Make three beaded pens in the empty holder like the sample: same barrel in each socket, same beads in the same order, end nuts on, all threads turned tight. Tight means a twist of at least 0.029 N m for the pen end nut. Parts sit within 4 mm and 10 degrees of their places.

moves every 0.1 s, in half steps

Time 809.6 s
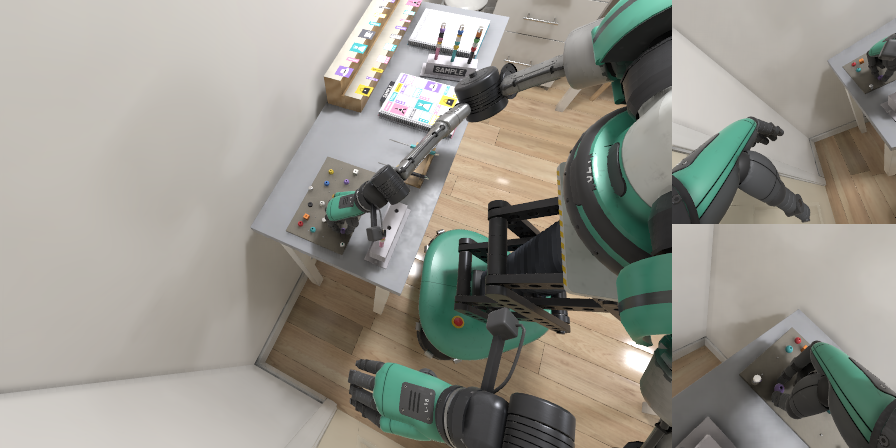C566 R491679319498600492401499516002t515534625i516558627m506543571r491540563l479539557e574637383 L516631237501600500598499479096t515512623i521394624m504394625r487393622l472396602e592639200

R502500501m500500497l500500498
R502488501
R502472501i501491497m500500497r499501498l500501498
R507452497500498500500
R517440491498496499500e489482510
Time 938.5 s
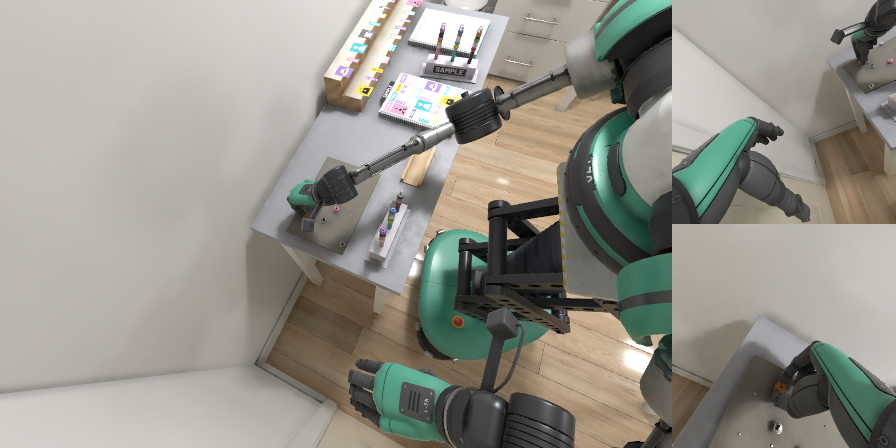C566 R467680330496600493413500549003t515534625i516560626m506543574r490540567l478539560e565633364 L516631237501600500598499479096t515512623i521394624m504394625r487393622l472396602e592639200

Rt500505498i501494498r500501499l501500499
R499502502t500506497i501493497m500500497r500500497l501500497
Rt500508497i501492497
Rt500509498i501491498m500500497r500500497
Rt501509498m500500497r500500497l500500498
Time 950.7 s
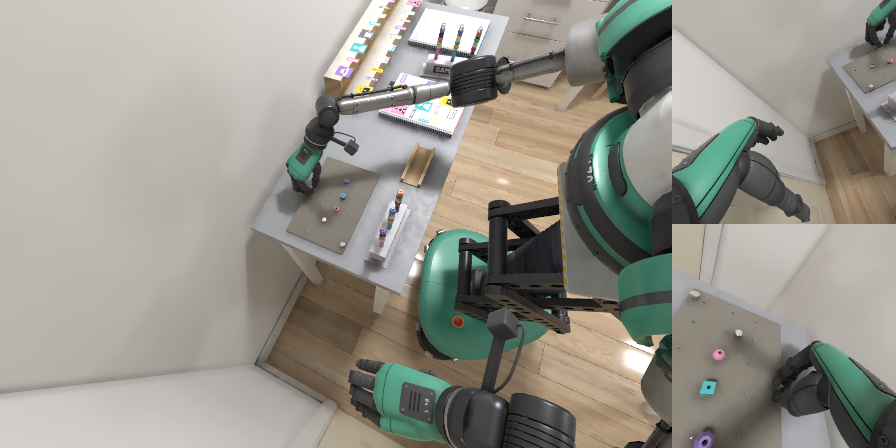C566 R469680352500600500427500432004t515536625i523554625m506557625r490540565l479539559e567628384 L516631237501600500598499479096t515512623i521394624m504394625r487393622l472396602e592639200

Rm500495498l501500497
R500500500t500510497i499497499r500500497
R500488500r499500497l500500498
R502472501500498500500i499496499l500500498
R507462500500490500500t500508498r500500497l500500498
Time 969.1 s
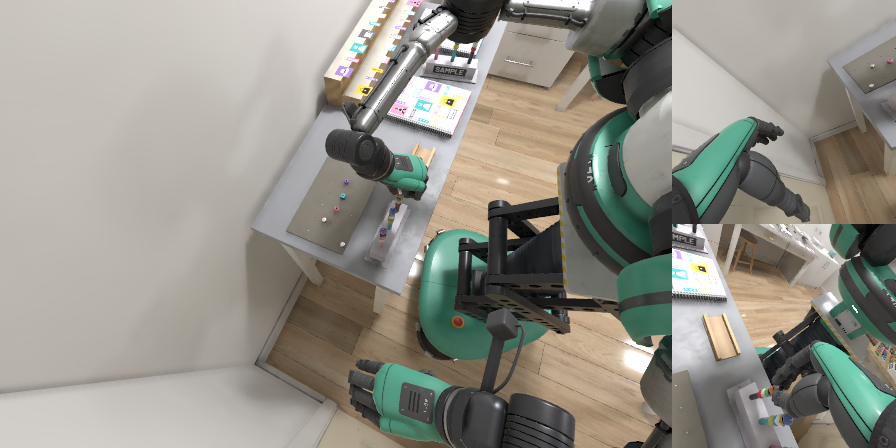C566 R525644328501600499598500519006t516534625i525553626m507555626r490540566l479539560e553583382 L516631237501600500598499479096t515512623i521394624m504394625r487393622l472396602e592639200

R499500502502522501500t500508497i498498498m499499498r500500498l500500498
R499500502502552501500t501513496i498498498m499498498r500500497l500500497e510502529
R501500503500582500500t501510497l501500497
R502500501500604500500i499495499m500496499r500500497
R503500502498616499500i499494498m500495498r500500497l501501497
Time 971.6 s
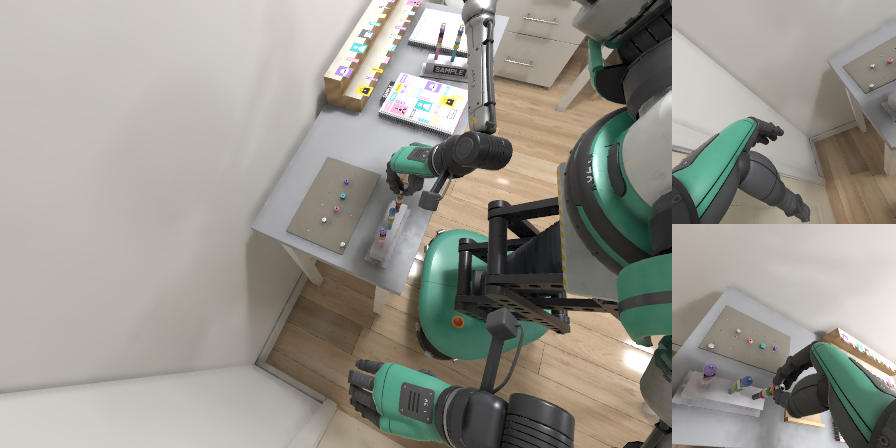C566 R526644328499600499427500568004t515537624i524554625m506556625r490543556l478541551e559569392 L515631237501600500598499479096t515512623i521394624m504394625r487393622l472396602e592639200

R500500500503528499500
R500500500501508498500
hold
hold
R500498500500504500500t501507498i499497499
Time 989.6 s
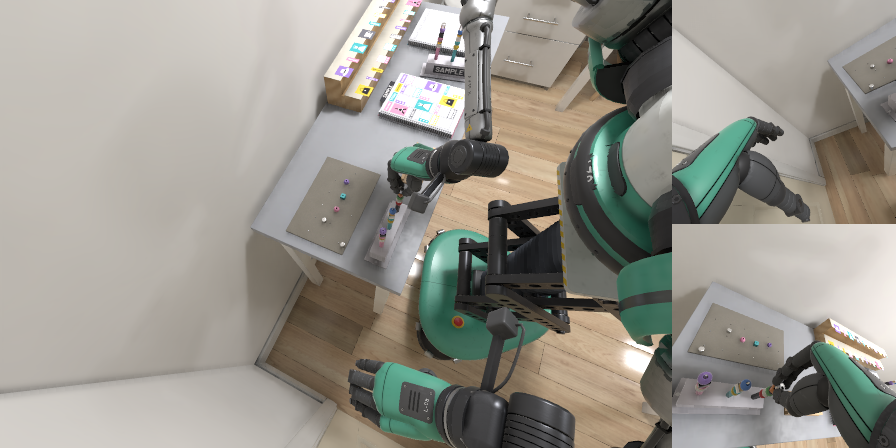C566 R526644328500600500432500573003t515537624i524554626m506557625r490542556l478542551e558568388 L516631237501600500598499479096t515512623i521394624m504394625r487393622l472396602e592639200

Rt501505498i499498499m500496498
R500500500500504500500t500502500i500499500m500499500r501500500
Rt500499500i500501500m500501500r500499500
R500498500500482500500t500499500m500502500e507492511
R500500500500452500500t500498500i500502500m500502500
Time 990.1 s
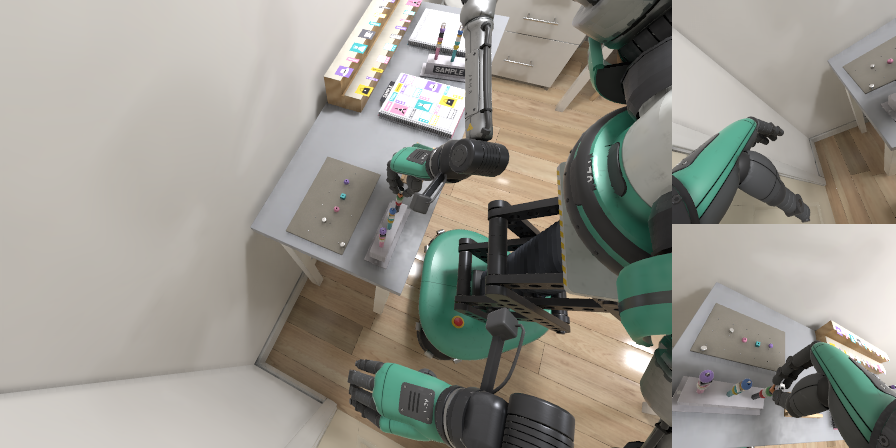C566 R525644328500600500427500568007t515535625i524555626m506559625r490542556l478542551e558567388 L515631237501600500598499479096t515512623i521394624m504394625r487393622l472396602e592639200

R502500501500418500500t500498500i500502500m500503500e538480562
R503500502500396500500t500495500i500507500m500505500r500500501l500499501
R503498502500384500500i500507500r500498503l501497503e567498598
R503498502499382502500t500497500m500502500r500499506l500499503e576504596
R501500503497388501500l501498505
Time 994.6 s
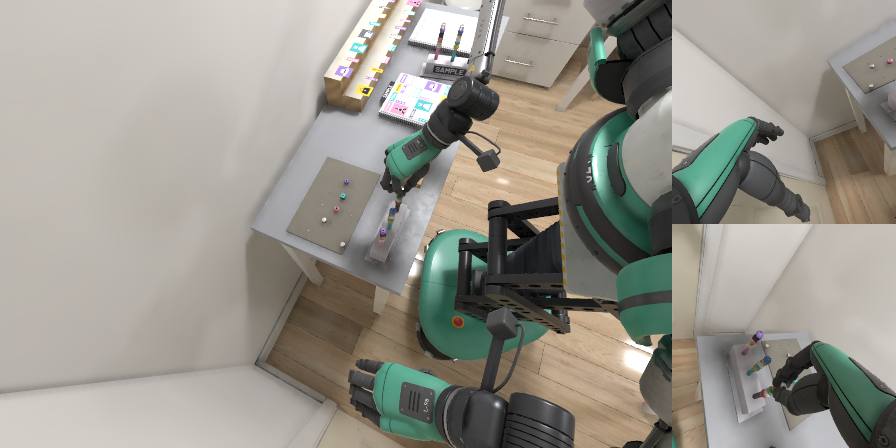C566 R526644328501600500403501477001t516540624i524552625m506559626r490543556l478542551e576566412 L516631237501600500598499479096t515512623i521394624m504394625r487393622l472396602e591639200

R498498499500614500500
R497498498500616500500t499507498i499499500e429498409
R498498496500614500500m499491496
R499498497502598501500e449508418
R500500500501576498500
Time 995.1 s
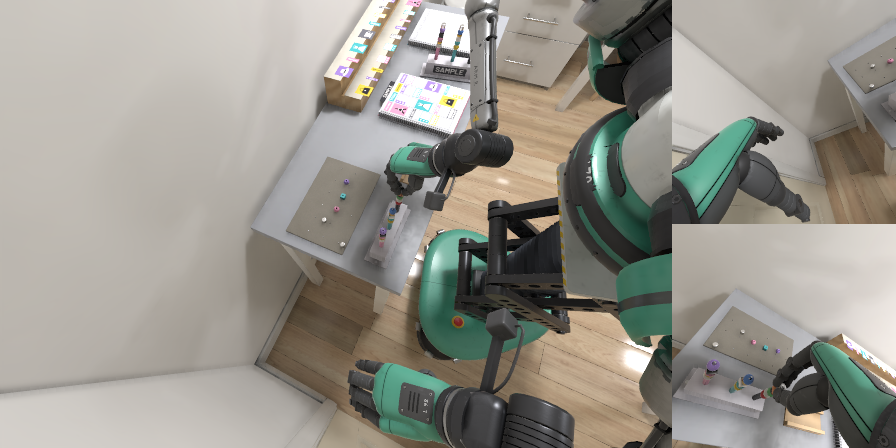C566 R525644328499600500423500564002t515538624i523551625m506560626r490543556l478542551e560567392 L515631237501600500598499479096t515512623i521394624m504394625r487393622l472396602e591639200

R502500501501542498500
R503500502501516498500t502510496i501501500m500490495
hold
R502500501
Rt501507498m499492496
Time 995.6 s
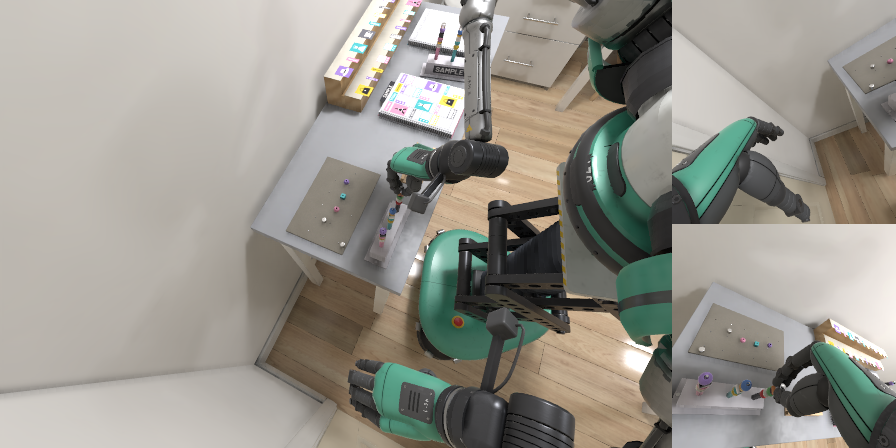C566 R525644328500600500432500573003t515538624i524552625m507560626r490543556l478542551e558568388 L515631237501600500598499479096t515512623i521394624m504394625r487393622l472396602e591639200

R500500500500506500500t500502500m499497499
Rt500499500m500501500
R502500501500484500500t500499500i500501500
R502500501500456500500t500498500i500502500m500502500e518486529
R501500503500428500500t500498500i500503500m500503500
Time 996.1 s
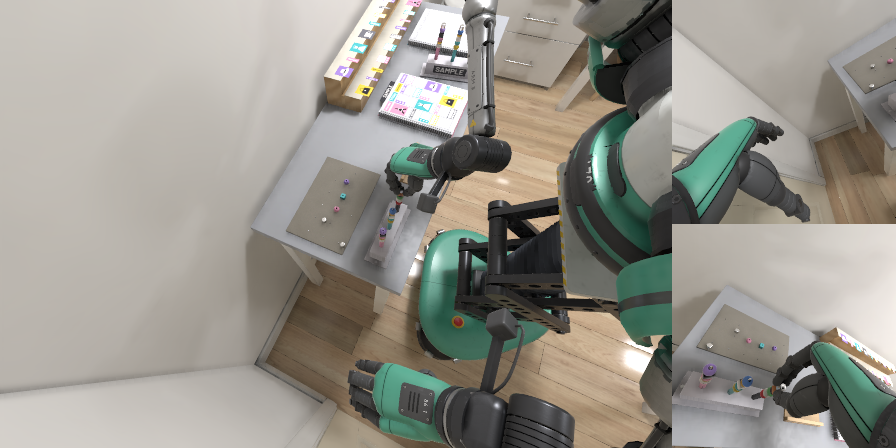C566 R525644328500600500420500560007t514536624i524553624m507562626r490543556l478542551e559567390 L515631237501600500598499479096t515512623i521394624m504394625r487393622l472396602e592639200

R502500501498408499500t500494500i501508500m500505500r500499501l500499501
R503500502498398499500i500508501m500502500r500500503l501497503e558494586
R503498502499394502500t501496500m499499499r500499504l500499504
R502498501499394502500i499503501r500499503l501498504e568502578
R500498500499396502500r501497504l501499505
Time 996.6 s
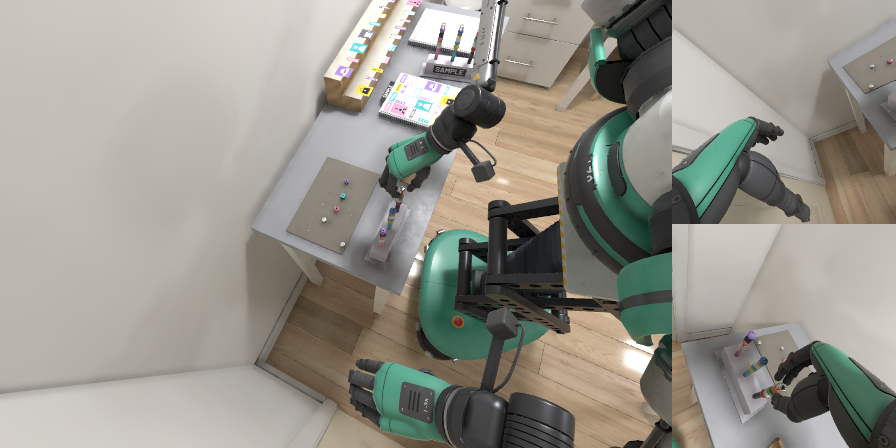C566 R526644328500600501403501475017t515531624i524562625m506563626r490542560l478540555e573566409 L516631237501600500598499479096t515512623i521394624m504394625r487393622l472396602e592639200

R499498502499406502500i500501500r500498504l500500503e548496540
R499498502498416499500l500500503e533480519
R499498502498424499500t500505500i500495500m500495500r500500504l500500502
R497498501497432501500
R496498500499448502500t500505500i500495500m500495500l501500501e501508505
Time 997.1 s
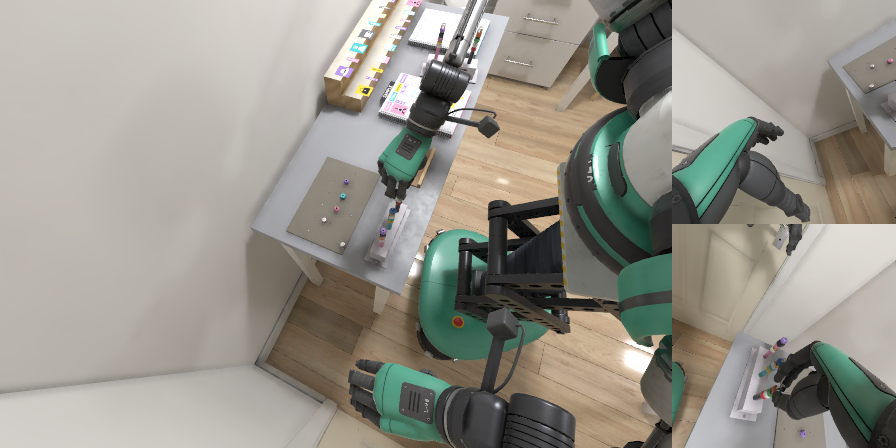C566 R526644328501600500441501420009t515534624i524558626m506559626r490540566l478539559e580564415 L516631237501600500598499479096t515512623i521394624m504394625r487393622l472396602e592639200

R497498501499472502500t500505500i500494500m500494500
Rt499500500i500494500m500499500
Rt500499500i500494500
R500500500500508500500t500505498i499498499m500497498
R502500501500532500500t501511497i499498498m500494497r500501498l500500498e503494499
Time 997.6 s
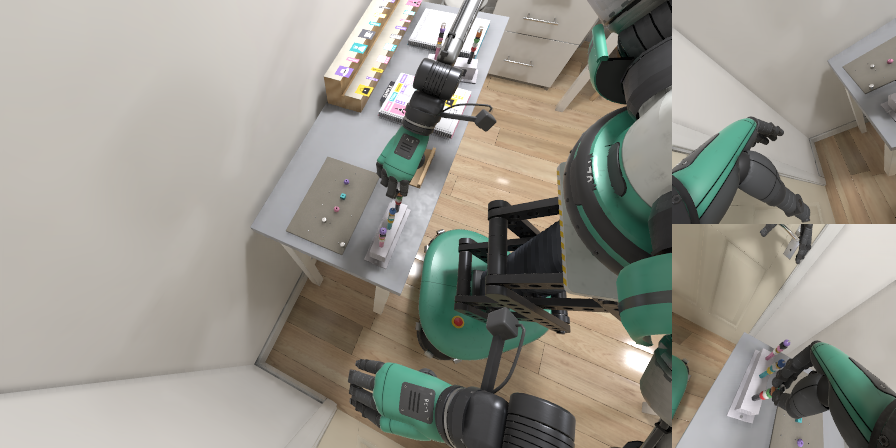C566 R526644328500600500443500418005t515535624i523552626m506558626r490540566l479539559e580564415 L516631237501600500598499479096t515512623i521394624m504394625r487393622l472396602e592639200

R503500499501552498500t501511497i499498498r500500497e500512504
R503500499500568500500m500493497l501500497e494526506
R500500500500578500500t501508498m499492497r500500497
R500500500500586500500t501509497m499490496r500500497l501501498
R498500499500588500500t501509497m499489495r500500497l500500498
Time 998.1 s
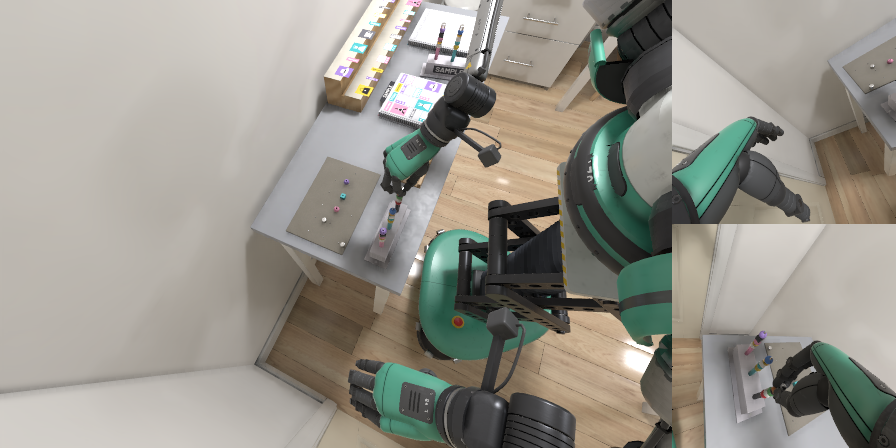C566 R526644328500600500405500468002t515538624i523551624m507559626r490540562l479540556e577568414 L516631237501600500598499479096t515512623i521394624m504394625r487393622l472396602e592639200

R499500497500588500500t501510496i499498499m499489495r500500497l500500498e447492448
R500500500500588500500t501508497i500500499r500500497l500500498
R500498500500588500500t501507498i500501501m499490496l500501498
R500498500500588500500i501502501r500501497l500501498e447500424
R500498500501588498500l500501498e453488419
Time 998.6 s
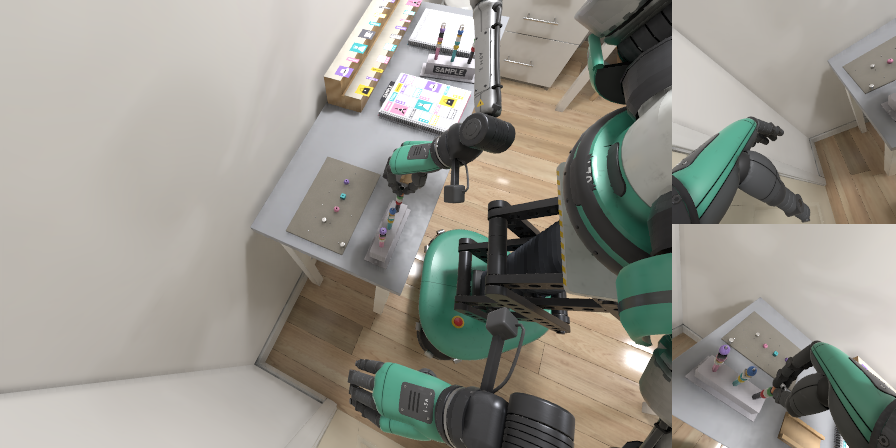C566 R526644328500600499410500543002t516538624i523551624m506559626r491540558l479541552e564568399 L516631237501600500598499479096t515512623i521394624m504394625r487393622l472396602e591639200

R498500499501586498500i500500499
R500500500503566499500t500507498i500501500r499501499l500501499
R502500501
R502500501500508500500m499490495r499502499
Rt502509497i500499500m499489494
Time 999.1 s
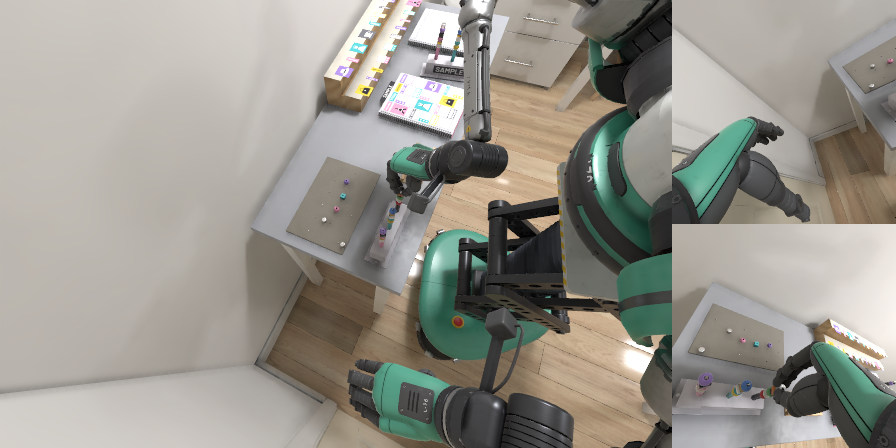C566 R525644328500600500432500573003t514537624i523552624m507559627r490542556l478542551e558568388 L515631237501600500598499479096t515512623i521394624m504394625r487393622l472396602e592639200

Rt502510497
R502500501500502500500t501505499i500499500m500495498
R502498501500506500500t500499500i500501500m500500501r500499500
R502498501500506500500i500502500m500501500
Rt500498500i500503500m500502500
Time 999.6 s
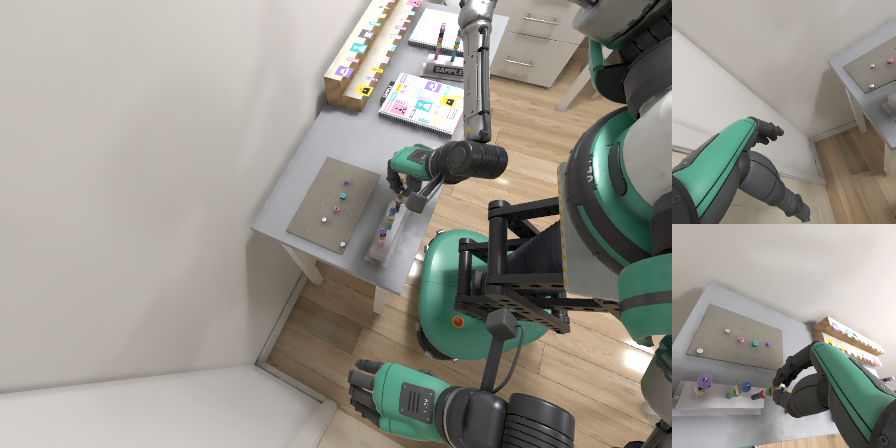C566 R525644328500600500434500575006t514536624i524553624m507561627r490542556l478542551e557568388 L515631237501600500598499479096t515512623i521394624m504394625r487393622l472396602e592639200

Rt500498500i500503500m500502499
Rt500496500i500504500m500503500
Rt500495500i500509500m500504499r500500503l500500502
R500500500i500511501r500499504l500499503
Ri500508501m499501499r500499507l501497504
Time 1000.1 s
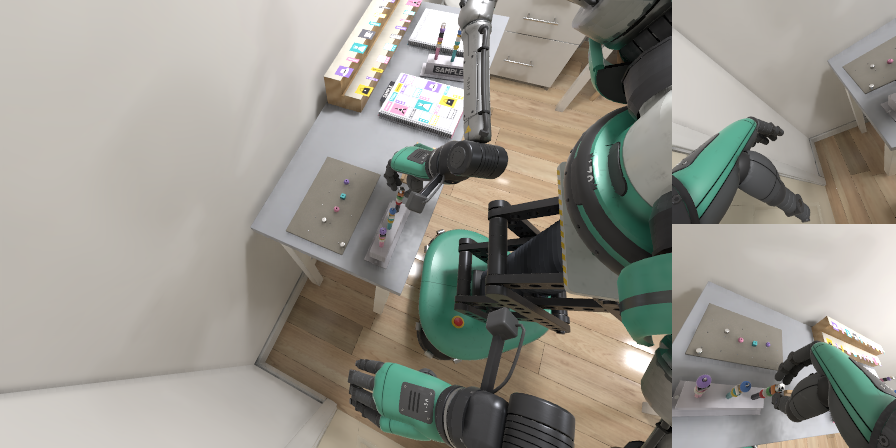C566 R526644328500600500434500575018t514531624i524563625m507565626r490541559l478541553e557568388 L516631237501600500598499479096t515512623i521394624m504394625r487393622l472396602e592639200

R500496500i500503501l501498505
R500482500500498500500t501499500i500499500r500500504l500500503
R496468500500494500500t501500500i500498500m500498499r500500504l500500504
R487472499500482500500r500500502l500500502
R478486501500470500500r500500502l501499502e514486520
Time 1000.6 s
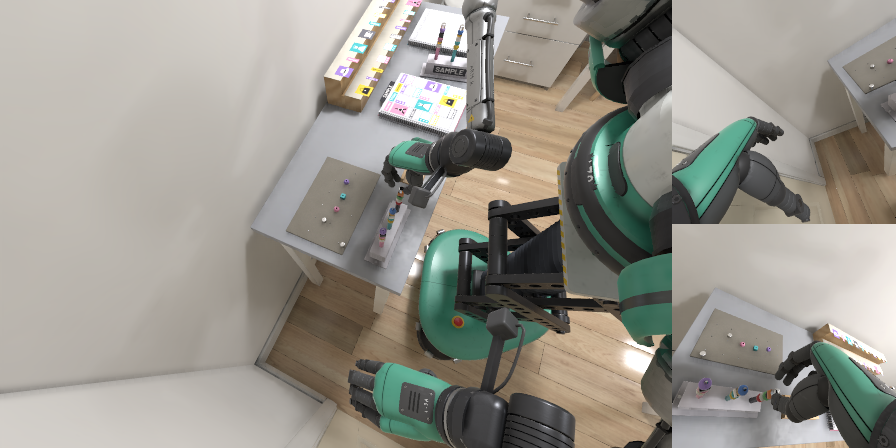C566 R524639328500600500428500569018t515530624i524563625m506563625r490540566l478539559e559566389 L516631237501600500598499479096t515512623i521394624m504394625r487393622l472396602e592639200

R474498501500462500500e515490523
R471500502500460500500e515494525
R472500500500460500500
R474502501500460500500
R474502501499460502500
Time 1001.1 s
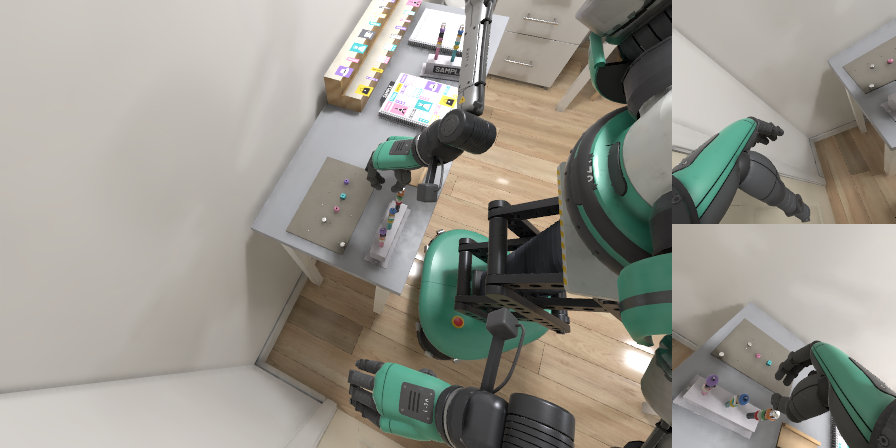C566 R517639328500600500408500540018t515531624i524563625m506563625r490540566l479539559e562565396 L516631237501600500598499479096t515512623i521394624m504394625r487393622l472396602e592639200

R473502503499462502500
R471502502499462502500
R471502502500460500500e516500524
R472502500500460500500
R472500500499460502500
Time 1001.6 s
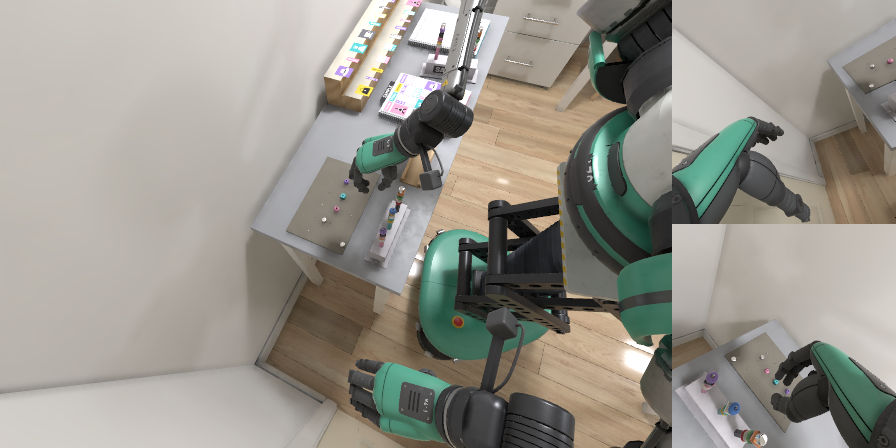C566 R509640328500600500400500506018t515531624i524563625m506563625r490540566l479539559e566566402 L516631237501600500598499479096t515512623i521394624m504394625r487393622l472396602e592639200

R474502501499460502500
R473502503500460500500
R471502502500462500500
R472502500498460499500
R472502500499460502500e506504506
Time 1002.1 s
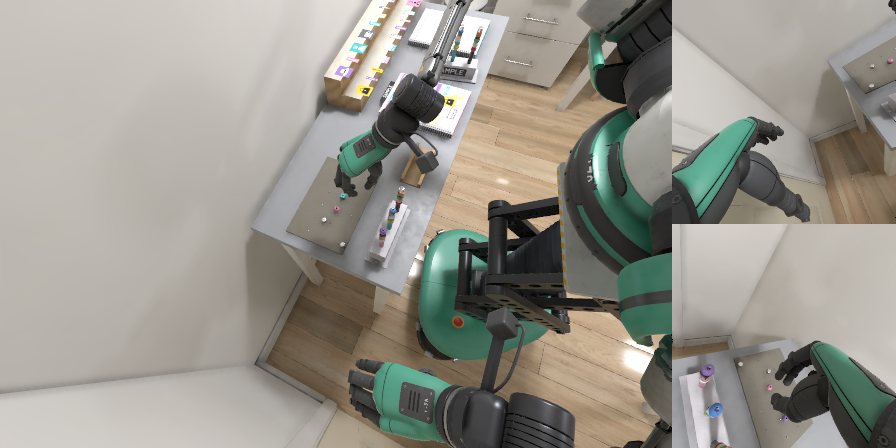C566 R502641328501600500404501471018t515531624i524563625m506563625r490540566l479539559e568570406 L516631237501600500598499479096t515512623i521394624m504394625r487393622l472396602e592639200

R471502502499460502500
R471502502499460502500
R471504502500460500500
R471508502500460500500
R469512500500460500500
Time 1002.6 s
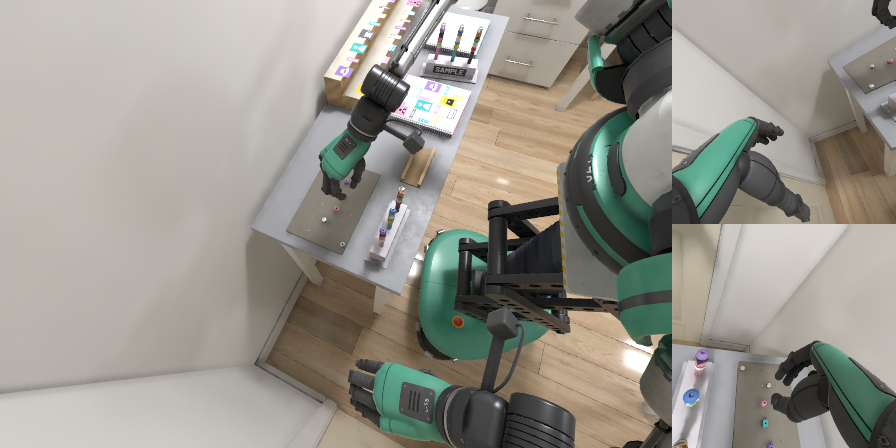C566 R495643329501600500420500440018t515531624i524563625m506563625r490540566l479539559e568572406 L516631237501600500598499479096t515512623i521394624m504394625r487393622l472396602e591639200

R467520501499460502500
R462528501499460502500
R458544501499460502500
R452560502502462501500
R452580502502468501500e469570454
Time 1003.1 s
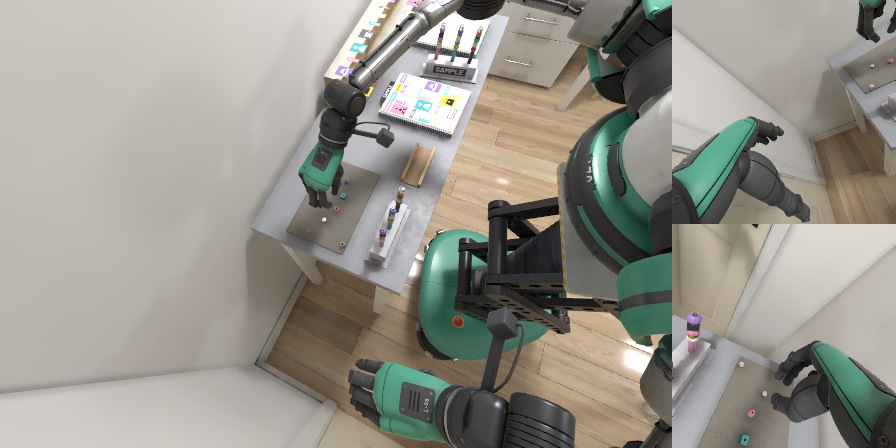C566 R484654329501600500445500417018t515531624i524563625m506563625r490540566l479539559e562586401 L516631237501600500598499479096t515512623i521394624m504394625r487393622l472396602e591639200

R453588500501474503500e472568446
R465582500499482502500e481560454
R478568501499490502500e488548465
R490556501501496503500
R495542501
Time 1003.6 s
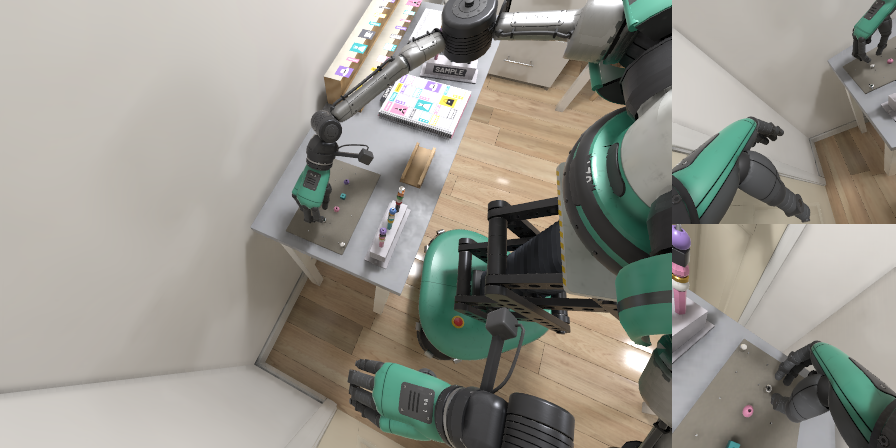C566 R478672329500600500455500411018t515531624i524563625m506563625r490540566l479539559e557600390 L515631237501600500598499479096t515512623i521394624m504394625r487393622l472396602e591639200

R499524502
hold
hold
hold
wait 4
R504504498
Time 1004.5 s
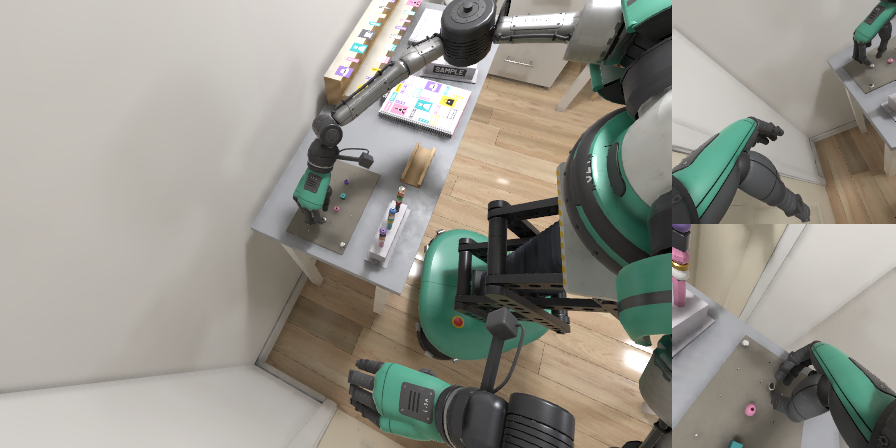C566 R478674329500600500454500411018t515531624i524563625m506563625r490540566l479539559e557602390 L516631237501600500598499479096t515512623i521394624m504394625r487393622l472396602e591639200

R506510494
R507518492
R504520493
R502518497
R500516500t500502500i500498500m500498500
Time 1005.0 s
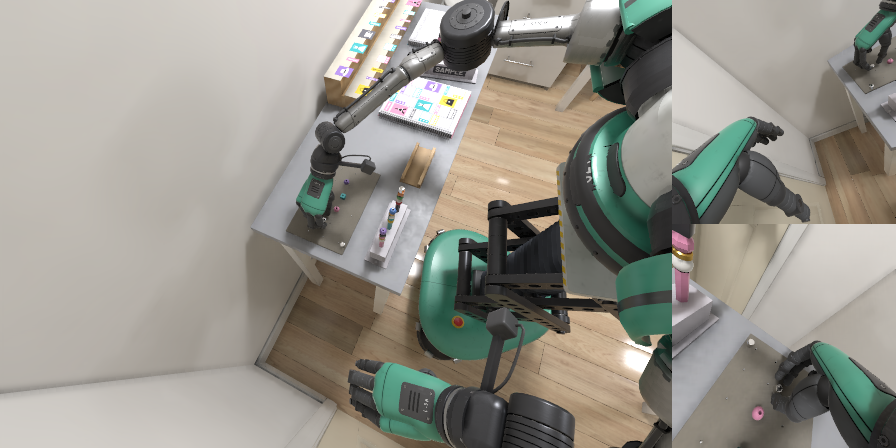C566 R479678328500600500455500411018t515531624i524563625m506563625r490540566l479539559e557604389 L516631237501600500598499479096t515512623i521394624m504394625r487393622l472396602e591639200

R500512500t500505500i500495500m500496500
R500508500
Rt500504500i500495500m500496500
Rt500505500i500495500m500496500
Ri500495500m500496500
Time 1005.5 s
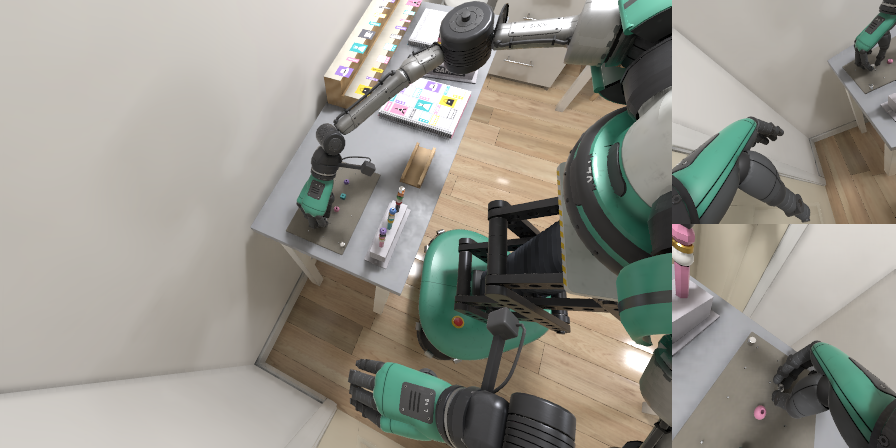C566 R479680328500600500454500411007t515535625i524556626m506557625r490540566l479539559e557605388 L516631237501600500598499479096t515512623i521394624m504394625r487393622l472396602e591639200

Rt500506500i500495500m500496500
Rt500503499i500499500m500499500
Rt500508498i499498499m500498499r500500498l500500499
Rt501511496i499497498m500497498r500500497l500500497
Rt501510496l501500497
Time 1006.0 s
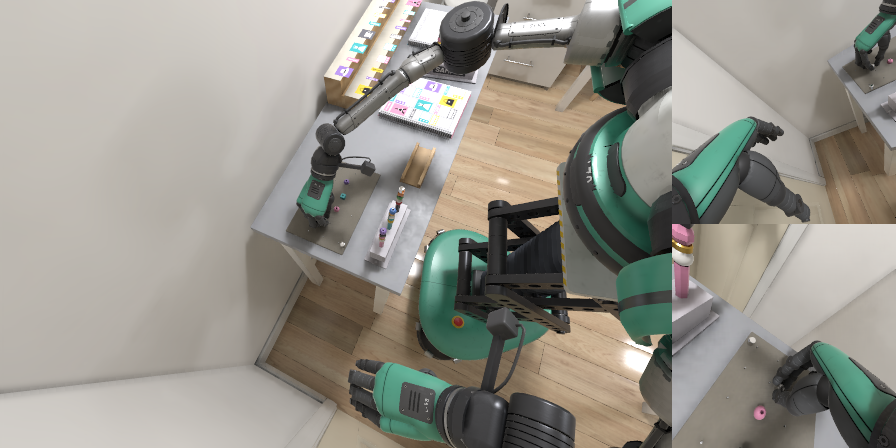C566 R479680328500600500454500411003t515537625i524555625m506556625r490540564l479539558e557605388 L516631237501600500598499479096t515512623i521394624m504394625r487393622l472396602e591639200

R502500501t501511496i499495498m500495498r500500497
R502486501t500509497r500500497l501501497
R502470501500498500500
R505458499500490500500r500500497
R512460495500480500500r500500497l500500498e498480503
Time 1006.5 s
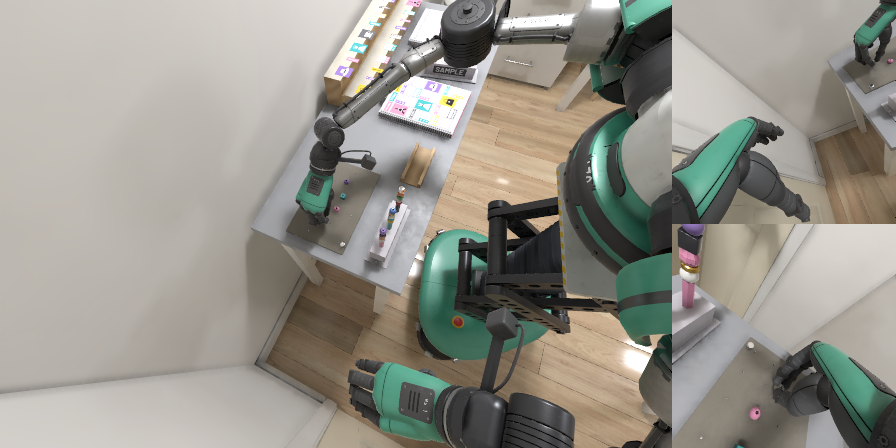C566 R480674328500600500459500409003t515537624i524554625m507556625r490540560l479540554e557603390 L516631237501600500598499479096t515512623i521394624m504394625r487393622l472396602e591639200

R519464495500472500500
R522466494500464500500r500501497l500500498
R526468495501462498500
R525466494500460500500
R525466494500460500500r500501499l500501499
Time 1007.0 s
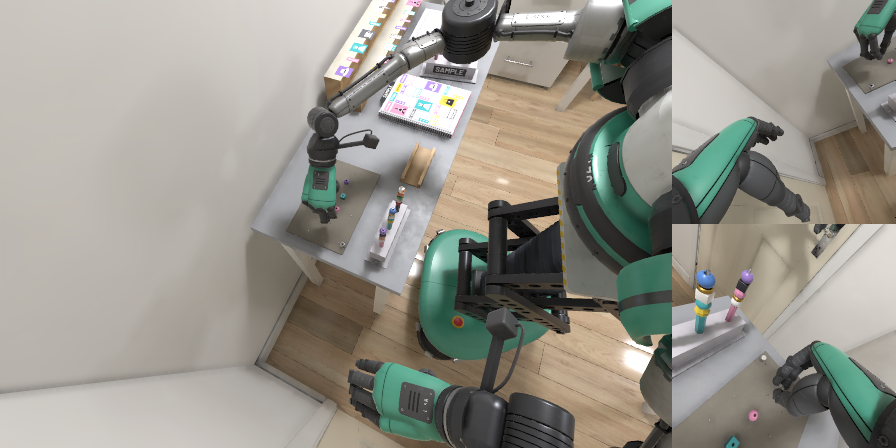C566 R486665326499600500489500401003t515537624i524554625m507556625r490541557l479540552e557600390 L515631237501600500598499479096t515512623i521394624m504394625r487393622l472396602e592639200

R526468492500460500500
R526468492501460498500
R527468493501460498500r499501499l500501499e490484485
R525466494500462500500e490482485
R525468494500462500500e491484483
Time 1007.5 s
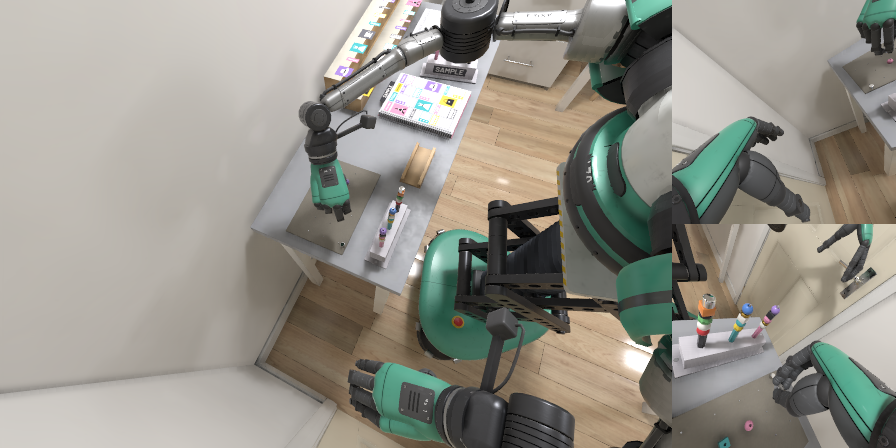C566 R492657325499600500524500403003t515537624i524554625m507556625r490542556l478542551e555597387 L515631237501600500598499479096t515512623i521394624m504394625r487393622l472396602e591639200

R525466494500460500500e492486482
R527468493501460498500m499494497r500501500e491486480
R527468493501462498500
R525468494501462498500
R525466494500460500500
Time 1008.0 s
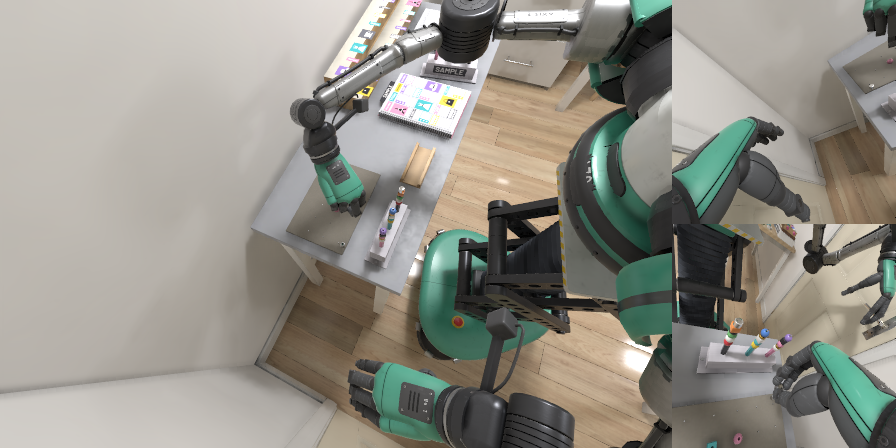C566 R498649323500600500556500417003t515537624i524554625m506556625r490543556l478542550e553594382 L515631237501600500598499479096t515512623i521394624m504394625r487393622l472396602e591639200

R526468492500460500500
R526468495500460500500
R527468493500460500500
R527468493503462499500e493478480
R530472492503462499500e494478483
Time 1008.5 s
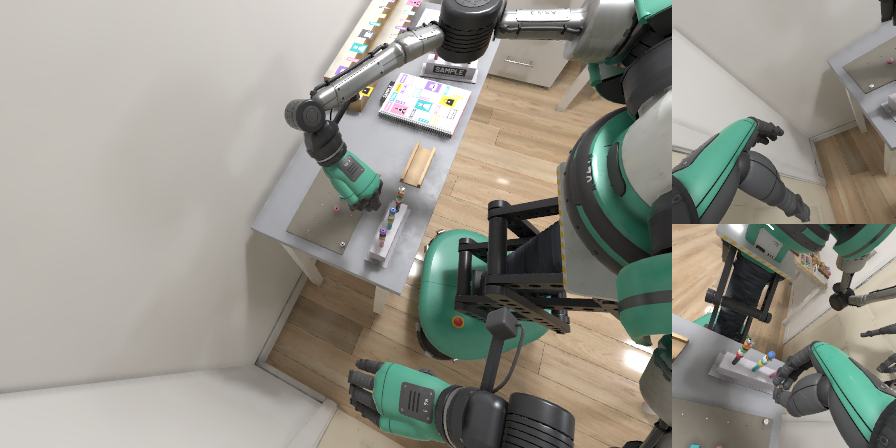C566 R505640321500600500581500441003t515537624i524554625m506556625r490543556l478542550e552590378 L515631237501600500598499479096t515512623i521394624m504394625r487393622l472396602e591639200

R534476490500460500500e497482489
R541482490498460499500
R547486488500462500500
R551494488501464498500
R547502488501470498500
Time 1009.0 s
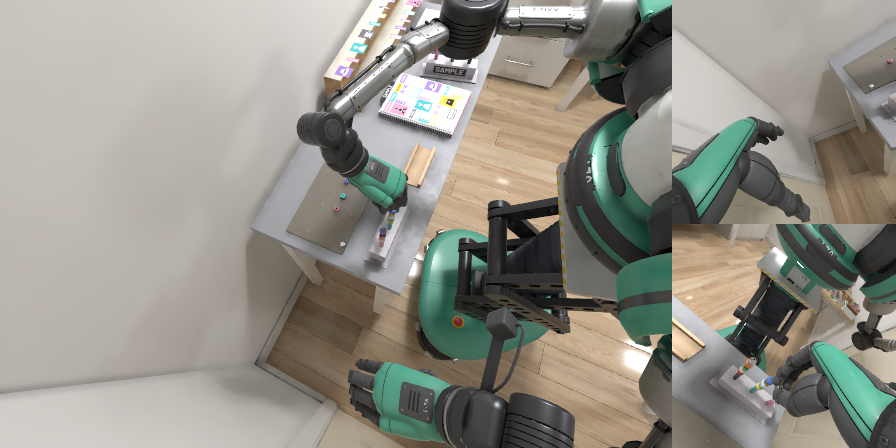C566 R516637318500600500596500471003t515537624i524554625m506556625r490543556l478542550e551588377 L516631237501600500598499479096t515512623i521394624m504394625r487393622l472396602e591639200

R536508491501478498500
R519514495500486500500
R507518500
R502514501
R500506500
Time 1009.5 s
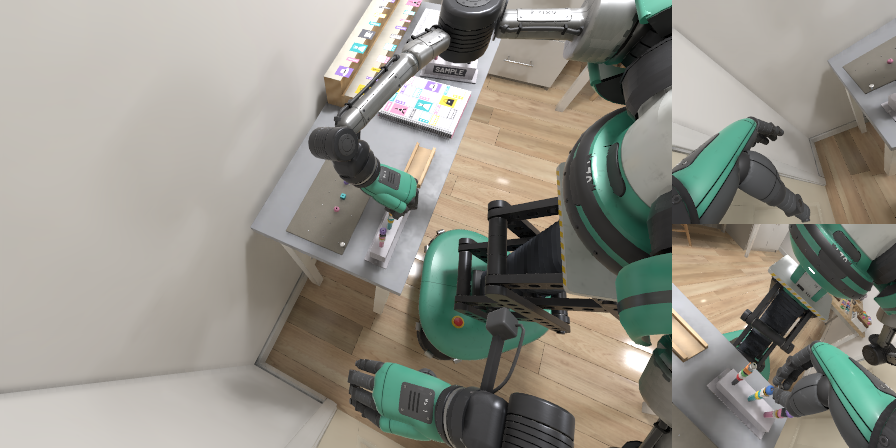C566 R520640317500600500598500480003t515537624i524554625m506556625r490543556l478542550e551589377 L515631237501600500598499479096t515512623i521394624m504394625r487393622l472396602e591639200

hold
hold
R501502503
R501504503
R501506503
R499506502
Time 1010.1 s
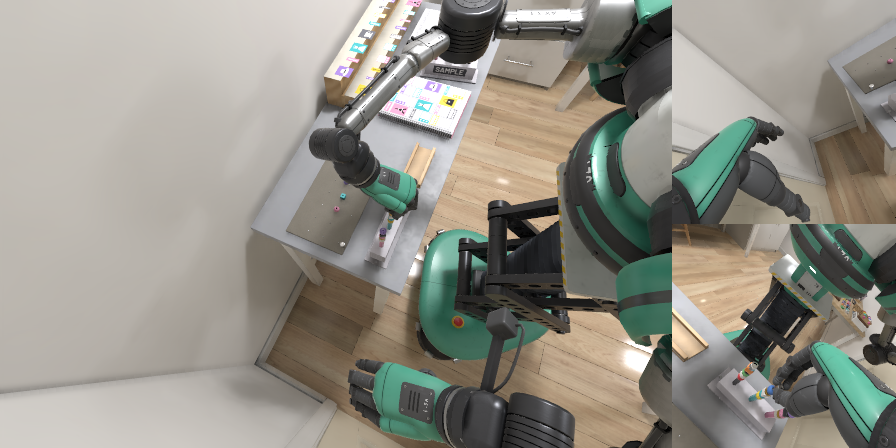C566 R520641317500600500598500480003t515537624i524554625m506556625r490543556l478542550e551590378 L516631237501600500598499479096t515512623i521394624m504394625r487393622l472396602e591639200

R499506502
R500506500
R500506500
R500506500
hold
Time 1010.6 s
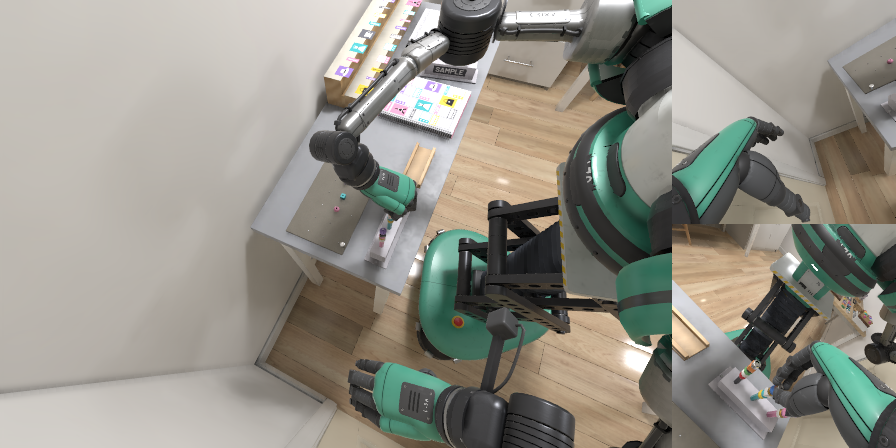C566 R520643317500600500598500480003t515537624i524554625m506556625r490543556l478542550e551591377 L516631237501600500598499479096t515512623i521394624m504394625r487393622l472396602e591639200

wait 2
R502500501
R502502501
R500502500
hold
R500498500e500492500
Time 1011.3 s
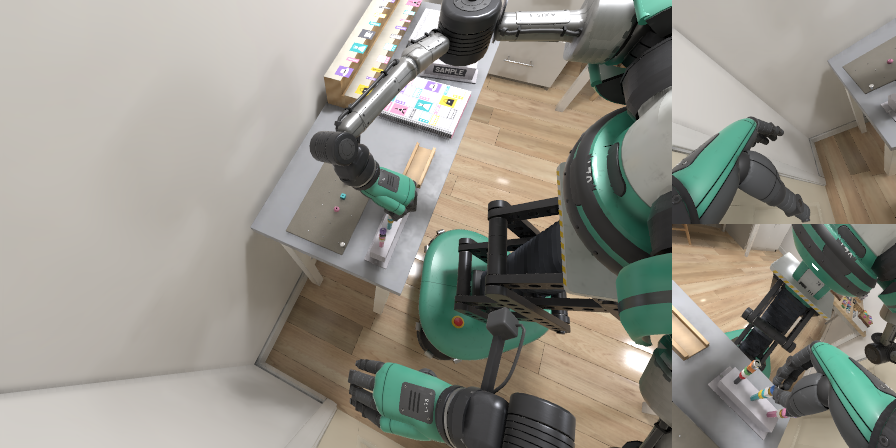C566 R520643317500600500598500480003t515537624i524554625m506556625r490543556l478542550e551591377 L516631237501600500598499479096t515512623i521394624m504394625r487393622l472396602e591639200

R500494500
R500490500
R500488500
hold
hold
